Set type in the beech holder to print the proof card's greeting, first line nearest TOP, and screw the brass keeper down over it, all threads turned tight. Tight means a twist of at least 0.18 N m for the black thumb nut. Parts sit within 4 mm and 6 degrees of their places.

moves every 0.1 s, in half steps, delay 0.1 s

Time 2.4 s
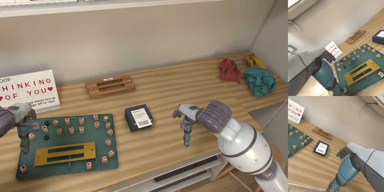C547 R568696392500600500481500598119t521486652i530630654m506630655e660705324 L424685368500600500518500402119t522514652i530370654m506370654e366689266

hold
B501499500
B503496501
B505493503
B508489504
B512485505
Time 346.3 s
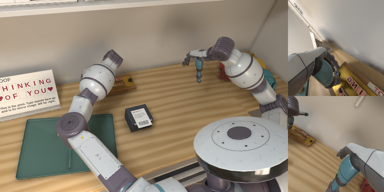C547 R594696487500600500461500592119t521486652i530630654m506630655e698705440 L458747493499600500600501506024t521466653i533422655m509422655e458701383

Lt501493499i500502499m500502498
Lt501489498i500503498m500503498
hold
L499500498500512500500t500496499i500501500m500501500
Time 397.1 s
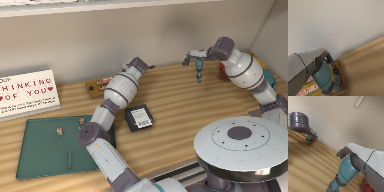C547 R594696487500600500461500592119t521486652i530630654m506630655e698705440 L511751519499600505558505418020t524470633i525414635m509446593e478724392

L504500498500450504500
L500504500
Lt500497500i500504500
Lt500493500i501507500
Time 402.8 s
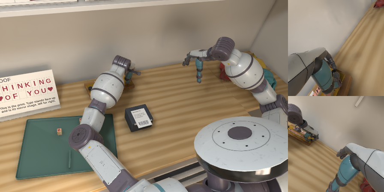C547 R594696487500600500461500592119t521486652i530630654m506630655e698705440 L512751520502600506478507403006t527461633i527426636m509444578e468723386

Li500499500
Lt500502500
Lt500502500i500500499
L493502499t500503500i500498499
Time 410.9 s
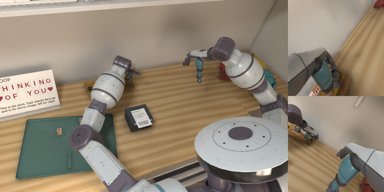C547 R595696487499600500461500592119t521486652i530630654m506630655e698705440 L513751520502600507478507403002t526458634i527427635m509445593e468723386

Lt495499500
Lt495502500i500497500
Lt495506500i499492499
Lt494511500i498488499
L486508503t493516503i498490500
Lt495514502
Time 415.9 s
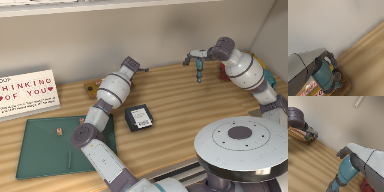C547 R595696487499600500461500592119t521486652i530630654m506630655e698705440 L510751520499600506521506402008t531463633i532426635m509444579e470723387

hold
Lt492482491i498517490
L487506497500504500500
L487506497500512500500
L486506498500524500500t496483491
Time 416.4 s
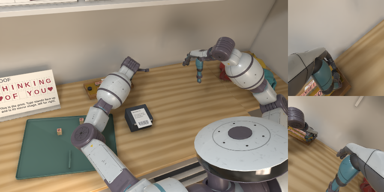C547 R595696487499600500461500592119t521486652i530630654m506630655e698705440 L510751520499600506519506402008t527463634i526425636m509444579e470723387

L487506500500540500500
L489506501500550500500t494484492
L489506501500546500500
L487506502502536499500
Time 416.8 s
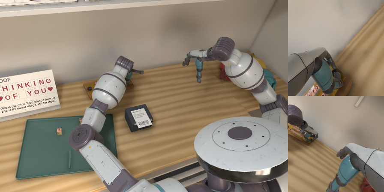C547 R594696487499600500461500592119t521486652i530630654m506630655e698705440 L510751520501600506491506401008t531463633i527426636m509444579e469723386

L487506500502520499500t491485492
L484504499500508500500t499486494i503515492
Lt500492499i500502501
L489502501499500498500t499495500i499500502
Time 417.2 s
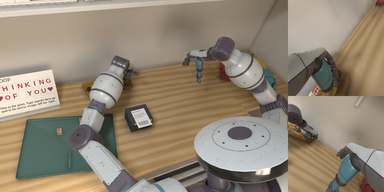C547 R594696487500600500461500592119t521486652i530630654m506630655e698705440 L510752520501600507479507403000t526454629i530438630m509444579e468723386

Lt499498500i499497502
Lt499499500i499496502
Lt499500501i499495503
Lt499504502i498492503m500501503
Lt499510503i498485504m500502509
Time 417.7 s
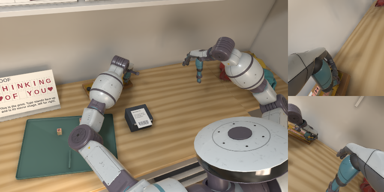C547 R594696487500600500461500592119t521486652i530630654m506630655e698705440 L510751520502600507479507403000t525453631i529435631m509444579e468723386

Lt499515502i497481503m500501509
L490504503t499513501i497482503m500500508
Lt500510501i498488501m500500507
Lt499507502i499497501
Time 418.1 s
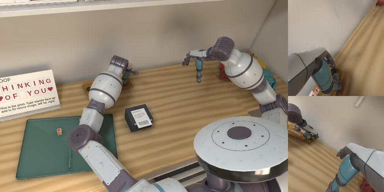C547 R594696487500600500461500592119t521486652i530630654m506630655e698705440 L509752521502600506479507402015t524466632i525415635m509446589e468723386

Li500501500
Lt500503501i500501500
L497502499i500501500
L497498499e496492500
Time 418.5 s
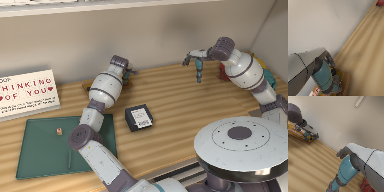C547 R594696487500600500461500592119t521486652i530630654m506630655e698705440 L509752521502600506479506402019t524469633i525414635m509446593e468723386

L500490500
L501478497
L501460488500496500500t500499500
L495442476500488500500
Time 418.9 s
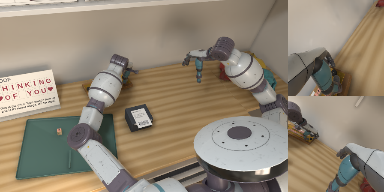C547 R594696487500600500461500592119t521486652i530630654m506630655e698705440 L509749520502600506479506402021t524471633i525414635m509446593e467721386

L483446448500476500500
L471464418497462499500i500499500
L454486402497448499500e437506435
L440496400497440499500
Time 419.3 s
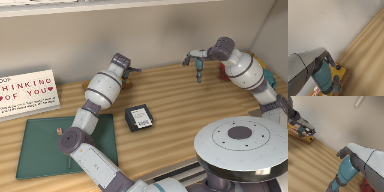C547 R594696487499600500461500592119t521486652i530630654m506630655e698705440 L505739508501600506500506400020t524470633i525414635m509446593e460719380

L424502410496436500500
L414502426496434500500
L403502448496432502500e474494470
L395504467497432504500
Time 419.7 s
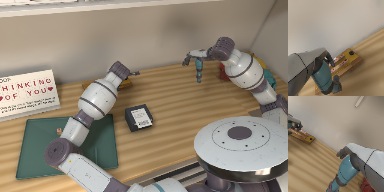C547 R594696487499600500461500592119t521486652i530630654m506630655e698705440 L489739490499600506544506411020t524470633i525413635m509446593e449721367

L386502490497434504500
L380504506499438503500
L393512517499446503500e510486520
L412520521499458503500
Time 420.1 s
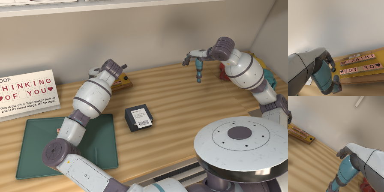C547 R594696487500600500461500592119t521486652i530630654m506630655e698705440 L465740488496600504579506439020t524470633i525413635m509446593e448720366

L444522517499474503500
L471520510499488503500
L488514504
L496506502499498503500
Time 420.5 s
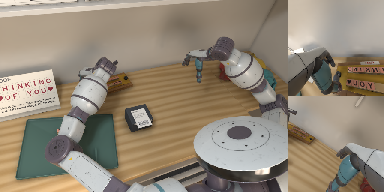C547 R594696487500600500461500592119t521486652i530630654m506630655e698705440 L455744491495600503588506453020t524470633i525413635m509446593e450719369

hold
hold
hold
L502498499
L501498497
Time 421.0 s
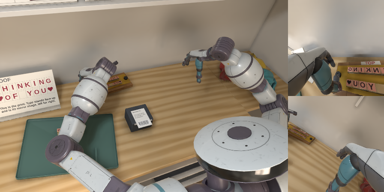C547 R594696487500600500461500592119t521486652i530630654m506630655e698705440 L455744491494600503588506453020t524470633i525413635m509446593e450719369

L496498496
L489500496
L492500497
hold
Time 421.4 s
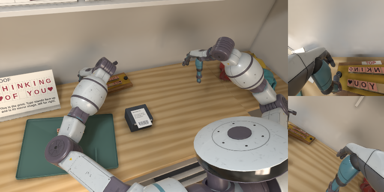C547 R594696487500600500461500592119t521486652i530630654m506630655e698705440 L454744491494600503588506453020t524470633i525413635m509446593e450719368

hold
hold
hold
L500506500502500499500i500501500
L500514500
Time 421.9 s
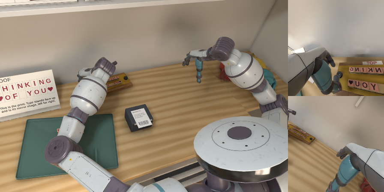C547 R594696487500600500461500592119t521486652i530630654m506630655e698705440 L453744490494600503588506453020t524470633i525413635m509446593e449719368

L499522498
L500526500
L502526499
L502524499
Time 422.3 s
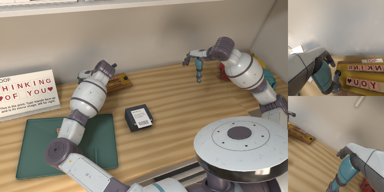C547 R594696487500600500461500592119t521486652i530630654m506630655e698705440 L453748490495600503588506453019t524470633i525414635m509446593e449722367

L500516500
L498510501
L500506500
hold
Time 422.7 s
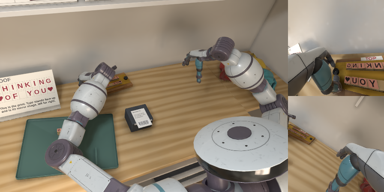C547 R594696487500600500461500592119t521486652i530630654m506630655e698705440 L453751490495600503588506453019t524470633i525414635m509446593e450723367

L500502500
Lt500499500i500502500
Lt500495500i501505500
Lt500492500i501509500
Lt500489500i501510500
Li501505500
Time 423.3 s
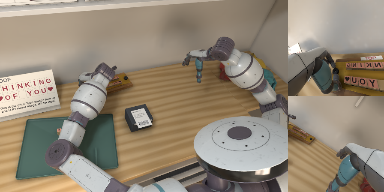C547 R594696487500600500461500592119t521486652i530630654m506630655e698705440 L454752490495600503588506453013t524466633i526419635m509446593e450724366

Lt500505500i500501500
Lt501498497i502507496m500500498
Lt502491494i503515492m500501496
Lt502484492i504518490
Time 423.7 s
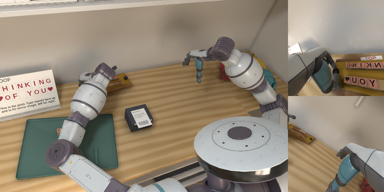C547 R594696487500600500461500592119t521486652i530630654m506630655e698705440 L453752490495600503588506453010t524464633i526423636m509446593e450724366

Li503516491m500500496
Lt501481492i502519491m500500496
Lm500500496
Lm500500496
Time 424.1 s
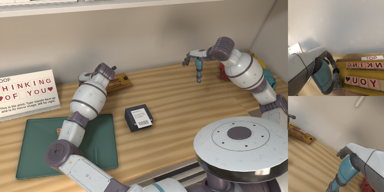C547 R594696487500600500461500592119t521486652i530630654m506630655e698705440 L453752490495600503588506454007t525463633i528425635m509446587e450724366

L502502499501502502500m500500496
L502502499501512502500e489496487
L500502500500524500500i504519489m500500497
L498502501500538500500
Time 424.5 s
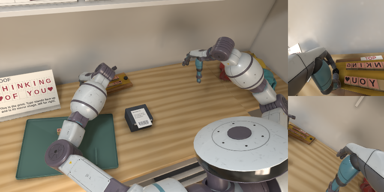C547 R594696487500600500461500592119t521486652i530630654m506630655e698705440 L453752490494600504587507451007t524463633i527425636m509446582e449723366

L498502501500546500500m500499498
L499502503500542500500
L501502502502534499500m500498498
L501504502502520499500
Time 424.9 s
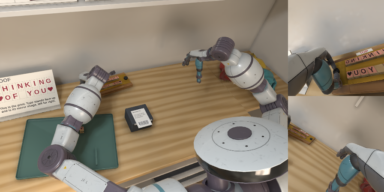C547 R594696487500600500461500592119t521486652i530630654m506630655e698705440 L453751490495600505571507430008t529464633i526425636m509446580e445723359

hold
hold
hold
L504504503
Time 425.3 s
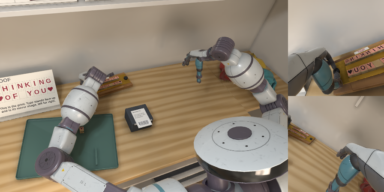C547 R594696487500600500461500592119t521486652i530630654m506630655e698705440 L453751490496600506565507424009t529464633i526425636m509444579e443723357

hold
L504504503500504500500t496481491i504520489
L502504504500514500500e491492491
L501504502498526501500
L500504500498542501500
L498504501500552500500
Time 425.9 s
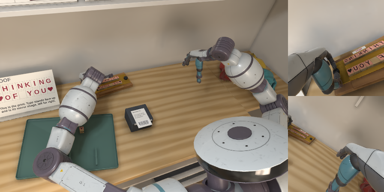C547 R594696487500600500461500592119t521486652i530630654m506630655e698705440 L453751491496600506556507417009t529464634i528425636m509444579e442722356

L497504499500548500500
L498504501502536499500
L500504500499520498500
hold
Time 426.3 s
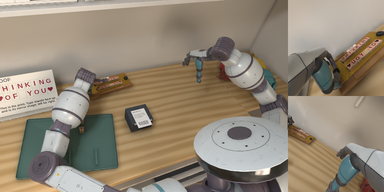C547 R594696487500600500461500592119t521486652i530630654m506630655e698705440 L453751491498600507530507405008t528463633i528425636m509444579e439722351

Lt495482491
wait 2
Lt497491496i500510495
Lt501500500i500501500
Lt500501500i501500500
Lt501501500i501499500
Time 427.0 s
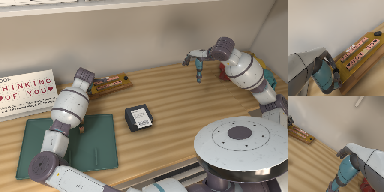C547 R594696487500600500461500592119t521486652i530630654m506630655e698705440 L453751491499600507528507404008t528463633i527424636m509444579e439722351

Lt500502500
Lt500502500i500499500
Lt500506500i500495500m500500501
Lt498508500i498489499m500501506
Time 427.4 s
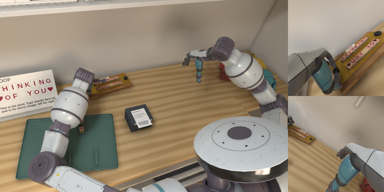C547 R594696487500600500461500592119t521486652i530630654m506630655e698705440 L453751491499600507528507404011t529465633i528422636m509444579e439722351

Lt497505500i498489499m500502509
Lt496503500i498495499m500502509
L498500501t496501501i499500500m500500507
L498496501i499502500m500499505
